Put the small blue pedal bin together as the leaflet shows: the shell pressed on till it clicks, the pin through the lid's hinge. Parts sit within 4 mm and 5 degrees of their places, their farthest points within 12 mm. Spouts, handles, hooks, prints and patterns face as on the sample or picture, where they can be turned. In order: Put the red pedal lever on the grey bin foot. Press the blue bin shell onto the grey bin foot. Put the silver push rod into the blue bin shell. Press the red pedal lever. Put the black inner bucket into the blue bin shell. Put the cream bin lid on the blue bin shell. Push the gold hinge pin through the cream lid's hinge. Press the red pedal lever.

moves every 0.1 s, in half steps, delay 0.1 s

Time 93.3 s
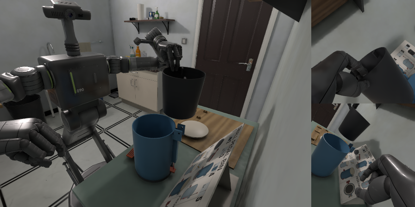C526 R445561310538591518581458541008t515531625i515563625m507544574r490540566l478539560e346554324 L516534401524584452464554576000t515460624i523446625m506444625r490458556l478459551e515549508

L426492468498536502500
L427510476498536502500
L444530485500528500500
L472544496500516500500
L493538503
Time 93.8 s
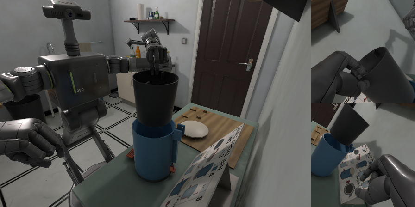C526 R445561309538591518581458541008t515531625i515563625m507544574r490540566l478539560e346554324 L498537393509585447488553584000t515460624i523447625m506444625r490458556l478459551e516550501

L499518506
L499502504498500500500
hold
hold
R520498526499512504500 L499522504496502499500
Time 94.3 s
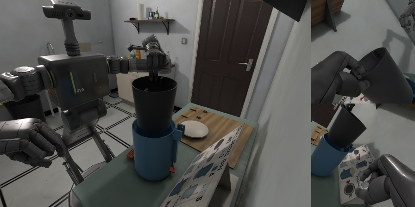C526 R445561310538591518581458541008t515531625i515563625m507544574r490540566l478539560e346554324 L498541393508584447489554584000t515460624i523446625m506444625r490458556l478459551e515553503

R541498549499526508500 L499548504492502499500
R553498561496532512500 L501564506492502499500
R557496564496532512500 L501568508494502499500
R558498566498532512500 L499570504
R557498564498534512500e537474494 L498570502e488530522
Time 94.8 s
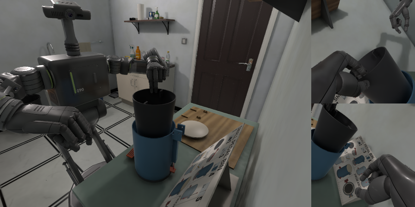C526 R457562322532594508592467520008t515531625i515563625m507544574r490540566l478539560e347552323 L498557393508582443491557581000t515460624i523446625m506444625r490458556l478459551e513562509

R557498562498534510500 L498570502e487530520
R557498564500534510500 L498570502e487532518
R557500564502536511500 L500568502e486532512
R559498562502536511500 L500560502e488528512
R559496562502534511500 L500534502
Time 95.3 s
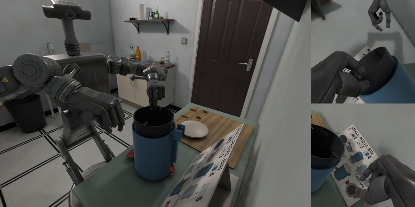C526 R472562339523597499597477490008t515531625i515563625m507544574r490540566l478539560e363545322 L498576393508582443491557581000t515460624i523446625m506444625r490458556l478459551e510570514

R555498561502534511500
R555500561502536511500 L498496502
R553506559504534511500
R550518555504534511500
R541532545505530509500
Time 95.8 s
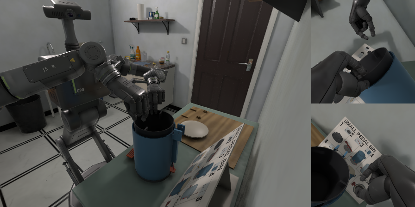C526 R488563355511599497590488459008t515531625i515563625m507544574r490540566l478539560e391538327 L498579393508582443491557581000t515460624i523446625m506444625r490458556l478459551e509573515

R524542528503520505500e547506522
R506548511502510502500e517514507
R498550502502504500500e502522498 L494496499498500498500
R494546499
R496526499
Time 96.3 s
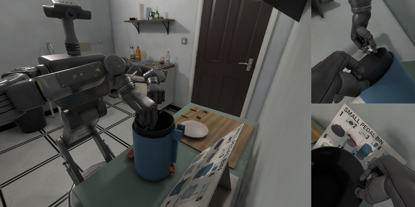C526 R493576360507600498584493446008t515531625i515563625m507544574r490540566l478539560e402540332 L498579393508582443491558581000t515460624i523446626m506444625r490458556l478459551e509572515

R498508500
hold
hold
hold
hold
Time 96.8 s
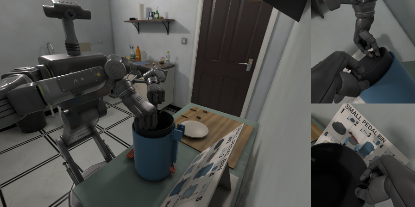C526 R493579360507600498584493447008t515531625i515563625m507544574r490540566l478539560e402542331 L498579393508582443491558581000t515460624i523446626m506444625r490458556l478459551e509572515

R496496497
R494496497 L496496497t502482493i499509496m499511495r500499500
hold
hold
hold
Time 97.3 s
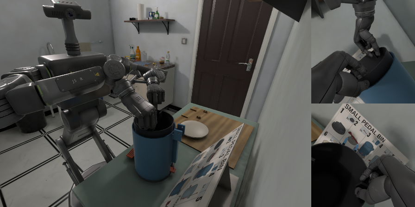C526 R492579360507600498584493447008t515531625i515563625m507544574r490540566l478539560e401542331 L498579393508582443491558581000t515460624i524447625m506445625r490457556l478459551e509573514

R496498499
Rt500504500i500499501
Rt500507500i500497501
R496500501i501496500
Rt500506500i501493500
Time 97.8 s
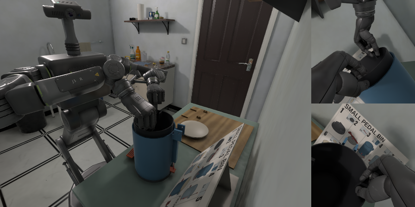C526 R492579360507600498584493447003t515535625i515561626m507544574r490540566l478539560e401542331 L498579393508582443491558581000t515460624i524447625m506445625r490457556l478459551e509573514

Rt500506500i501493500
Rt500506500
Rt500504499i500496499 L496498499500500500500t502486495i498506498m500508496
Rt500508497i501492497m500500498r500500499l501500499 Lt501495499i499502500m500503499
Rt501509496i502491496m500500497r500500497l501500497 Lt500501500i500499500m500499500
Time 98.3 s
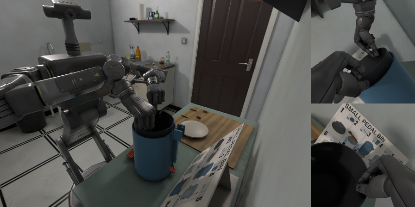C526 R492579360507600498584493447000t515539625i516557627m506544574r490540566l478539560e401542331 L498579393508582443491557581000t515460624i524446625m506445625r490457556l478459551e509573514

Rt501510497i502490497m500500497 Lt500501500
Rm500500497r500500497 Lt500501499i500498499m500498499
Rm500500497r500500497l501500498 Lt500502500m500498500
Lt500505500i500494500m500494500r500501501l500501501
R498496500m500500497r500500497l500500498 Lt500507500i500493500r500500503
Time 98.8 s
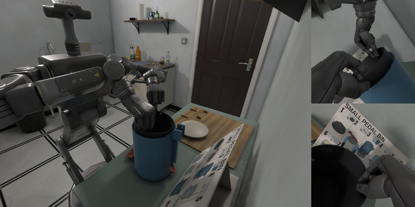C526 R492579360507600498584493447000t515540625i516556627m507544569r490540562l479539556e401542331 L498579393508582443491558581006t515463624i524444625m506442625r490457556l478459551e509573514

Rm500500497l500500498 Li500495500m500497500r500501504l500501504
Lt500507500r500502507
Rm500500497r500501498l500501498 L498498502t500507501r500501504l501501506
R498504502 L498490502r500499503
R497512504498502500500 L498480502t500507502r500500502l501501504
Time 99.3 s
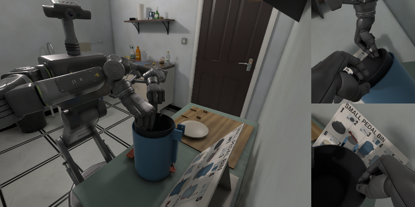C526 R492579360507600498584493447000t515540625i517556626m507544565r490540559l479540553e401542331 L498579393508582443491558581014t515467623i524438625m506438626r490459563l478460556e509573514

R498516502 L496470499r500500502
R496518499t501510497m500501500r500502499l500501500 L498464502t500499500
R496520499 L504462513t500497500r500501501
R496518499 L510462526t500496500r500501501
R496514501 L516464541
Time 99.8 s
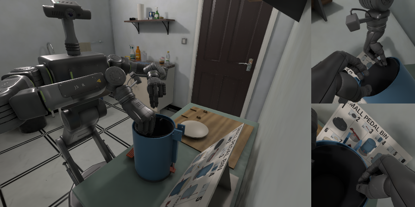C526 R492585360507600497584492446000t515540625i517556626m507545564r490542557l478541552e401545331 L499571395508582443491558581018t515471625i524438625m506438626r490459565l479461559e510569514

R498512502 L518468550
R498510500 L523474556
R498510500 L525478557
R498508500 L522482552
R498506500 L518486541
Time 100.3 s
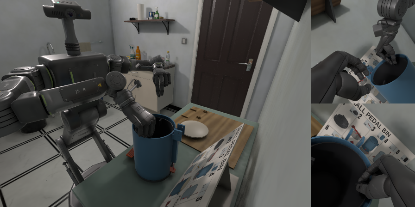C526 R492588360507600497584492446000t515540625i517556626m507545564r490543557l478541552e401547331 L505563409508581443491558581016t515469625i524438625m506438626r490460566l479461559e505559530

L509492522
hold
R498506500 L498500498
hold
hold
Rt503509497
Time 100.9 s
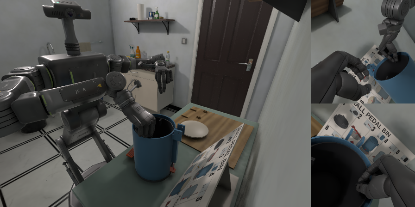C526 R492588360508600497584492446000t515540625i517556626m507545564r490543557l478541552e401547331 L507562413508582443491558581016t515469625i524438625m506438626r490460566l479461559e502556536

hold
L498500498
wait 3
Rt501505499i500495499
Rt501500500i500499500
Rt500499500i500501500
Rt500498500i500502500
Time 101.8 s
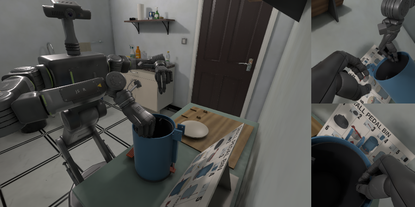C526 R492588360507600497584492446000t515539625i516557627m507545564r490543557l478541552e401547331 L507563413508582443491558581016t515469625i524438625m506438626r490460566l479461559e502556536

Rt500498500i500502500
Rt500497500i500503500
R496498499t500494499i499505499m500500502r500498502l500499502
Rt500495499i499503499m500497504r500498504l500499504
Rt500497499m500498505r500497504
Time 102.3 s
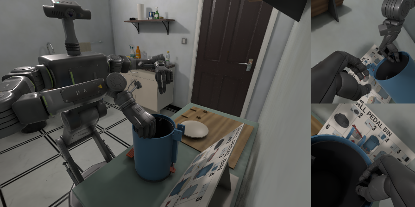C526 R492589360507600497584493446004t515534625i516561626m507545565r490541558l478541553e401548331 L508563413508582443491558581016t515469625i524438625m506438626r490460566l479461559e502556536

Rm500500503r500499506l500500503
Rm500500502
Ri500499500m500500502l500500502
Rm500500502r500501502l501499503
Rm500500502l501499502
Rm500500502
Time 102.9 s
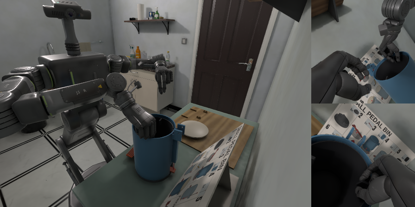C526 R492589360507600497584493446005t515533624i515561626m507543571r490540566l479539559e401548331 L508563413508582443491558581016t515469625i524438625m506438626r490460566l479461559e502556536

Rm499500502 Lt500501500i500498501m500500499
Rm499500502 Lt500510502i499487503m499507494
Rm500501502 Lt499526502i498473503m499518476
Lt500537499i493466499m500519460
Lt500534496i493470495m501509461
Li494482495m501502477
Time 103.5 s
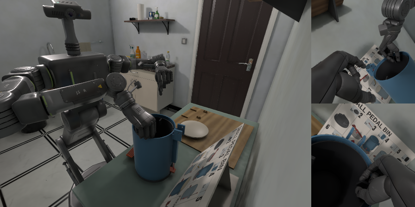C526 R492589360507600497584492446005t515533624i516561626m507544574r490540566l479539559e401548331 L508563413508582443491558581050t515498626i520407627m505458593r490460566l479461559e502556536

Lm501501491
Li498497499m500500495
Lm500499496
hold
hold
hold
